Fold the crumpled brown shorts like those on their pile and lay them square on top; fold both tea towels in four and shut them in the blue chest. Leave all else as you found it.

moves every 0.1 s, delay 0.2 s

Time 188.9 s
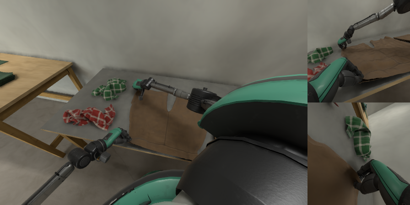C547 R475637411509585551408488537005t515536625i521555626m504555626r487555622l472558609e551574322 L471632306553584514483526405000t512456625i522451625m502449628r487453622l472451609e404586201 E465545

Rt500509499i500493498m500494499r501495500l500494500
Rt500506499i500493498m500493499r501495500l500495500
Rt501515495i499492497m500496498
Rt504531488i498485494m501493496
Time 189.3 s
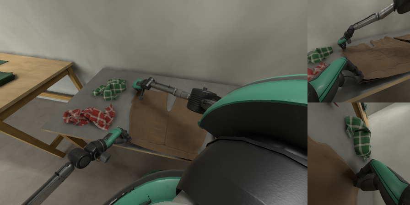C547 R475637411509585551408487537001t514535627i522551626m504551626r488549622l472551610e551574322 L471632306553584514483526405000t512456625i522451625m502449628r487453622l472451609e404586201 E465545

Rt506544478i497478489m501489493
Rt507546475i496477488m501488493
Ri496478489
Rt508545476
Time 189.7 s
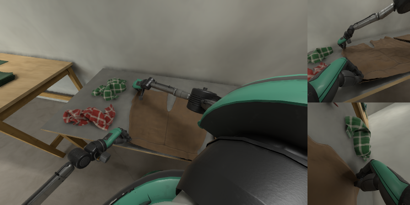C547 R475637411509585551408487537000t513538626i522550625m501551626r488547622l472549610e551574322 L471632306553584514483526405000t512456625i522451625m502449628r487453622l472451609e404586201 E465545

hold
R500500500
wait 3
R501493499 L501497500501500501500
R502485499 L502493499501500502500
R505476499 L504487499502501503500
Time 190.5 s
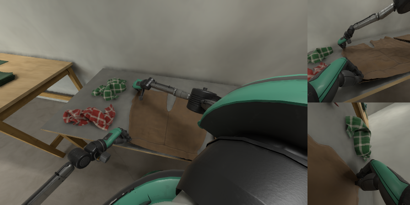C547 R475637411509585551408488537000t512541625i522550625m501551625r488547622l472549610e551574322 L471632306553584514483526405000t512456625i522451625m502449628r487453622l472451609e404586201 E465545

R506470499 L506484499502501504500
R509467498 L506483499502501505500
R510467498 L508483498502501505500
R512468497e520485504 L509483498503502505500
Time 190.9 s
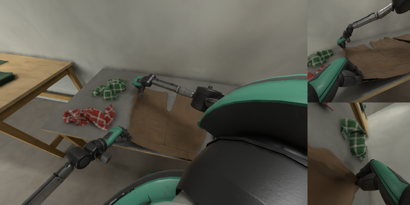C547 R477627410509585552408487537000t512541625i522550625m501551625r488547622l472549610e558571323 L473627305549586516481528406000t512456625i522451625m502449628r487453622l472451609e405586201 E465545

R512468497 L509483498503502505500
R514469497 L509483498503502505500
R515470497 L511484498502501504500
R516470497499502501500 L512484498502502504500
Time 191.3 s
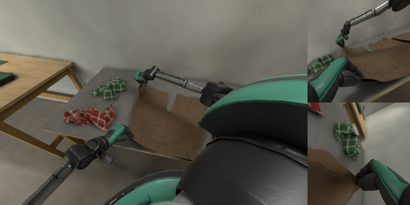C547 R482615409509585551408487537000t512541625i522550625m501551625r488547622l472549610e566565324 L476621305543588518477530408000t512456625i522451625m501449628r487453622l472451609e406587201 E465545

R517471496498503501500 L513484498501503503500
R520473496497503502500 L512484497501503503500
R522473496497503502500 L513486497501503502500
R523475496498503502500 L514486497501503502500
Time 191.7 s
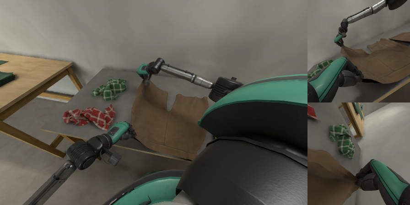C547 R488603408509586550409487539000t512541625i522550626m501551625r488547622l472549610e574560323 L481615304539590519472531409000t512456625i522451625m501449628r487453622l472451609e407588203 E465545

R523476495498502502500 L515486497501503502500
R525478495498502502500 L516487496501503503500
R525479495498503501500 L516488496500503502500
R521484496498502501500 L513491497500502502500
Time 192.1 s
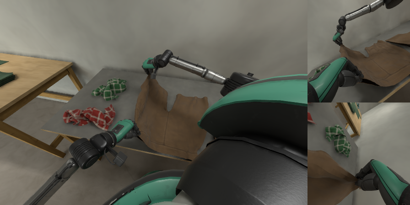C547 R498593406508588547411485543000t512541625i522550626m501551625r488547622l472549610e583553321 L486609303537591519468531411000t512456625i522451625m501448628r487453622l472451609e409589207 E465545

R515489497498501501500 L509493498
R508494498 L505496499500501501500
R503497499
hold
